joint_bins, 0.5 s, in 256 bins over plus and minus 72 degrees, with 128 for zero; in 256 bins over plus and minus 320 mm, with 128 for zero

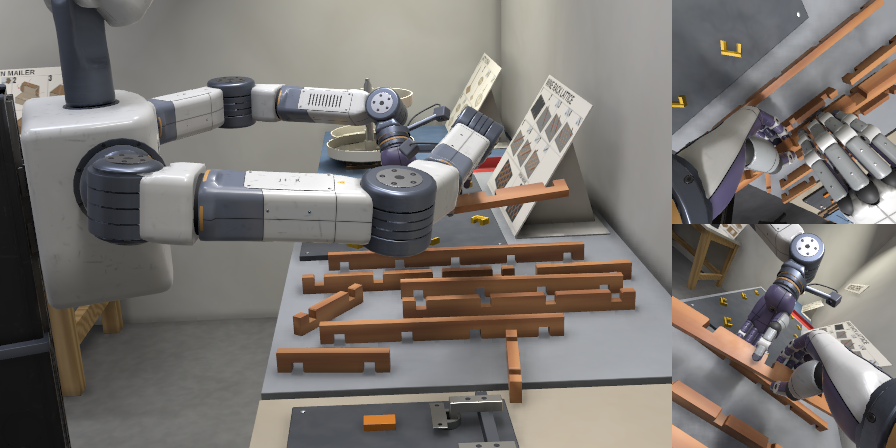R joints 83 20 -79 71 -68 48 141, 639 65 145, 8 31 -95, 20 93 32, 27, tips 15 25 127, 23 67 125, 3 67 124, -12 74 122, -27 76 110. L joints 90 41 -93 80 124 -67 103, 594 86 133, -22 -93 -28, -21 -23 95, 11, tips 16 -36 125, 22 -62 124, 4 -61 123, -12 -70 122, -28 -72 109. Torso joints 652. Base. Camera -3 -1363 598, 28 91 -30, 95 -31 -6

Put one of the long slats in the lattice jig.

128 128 128 128 128 128 128 84 128 117 130 128 133 129 128 133 129 128 129 128 128 129 128 128 128 128 128 128 128 128 0 127 127 128 128 128 128 128 128 128 128 128 128 128 128 128 128 128 128 128
